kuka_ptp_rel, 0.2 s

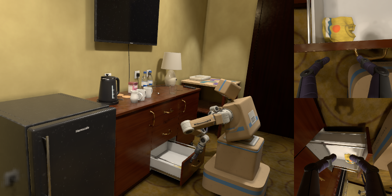R joints 72 51 -58 121 -63 -20 -35, 447 -165 364, 26 51 -82, -97 14 -22, 33, tips 0 -25 146, 0 25 147. L joints 96 42 -125 137 -65 -63 -90, 319 277 269, 34 0 -94, 0 -100 0, 70, tips 0 44 146, 0 -43 147. Torso joints 9. Base. Camera -396 2066 1232, 56 -80 -22, -81 -58 5

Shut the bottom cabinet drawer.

R: GRIP(33.0)
L: PTP_REL {A1 -0.35, A2 1.33, A3 0.76, A4 -0.43, A5 1.96, A6 -0.06, A7 -3.25}
